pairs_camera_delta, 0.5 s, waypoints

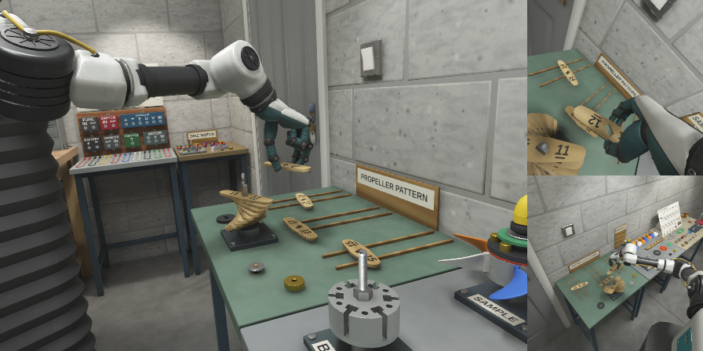R 50 -26 729, 8 97 22, 87 -17 47, 32, tips 15 22 124, 24 69 126, 6 68 125, -10 42 56, -22 42 51. Base. Camera 322, -7 -97 -22

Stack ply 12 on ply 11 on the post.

position x=+4 y=+2 z=+1 rotation rx=+0.0 ry=+0.0 rz=+0.3 grip=-15 thumb thumb_x=+2 thumb_y=+17 thumb_z=-4 index index_x=-1 index_y=-9 index_z=-2 middle middle_x=+0 middle_y=-7 middle_z=-3 ring ring_x=+0 ring_y=-1 ring_z=+1 little little_x=+1 little_y=+0 little_z=+0 | base forward=-12 left=+23 turn_left=-3.5
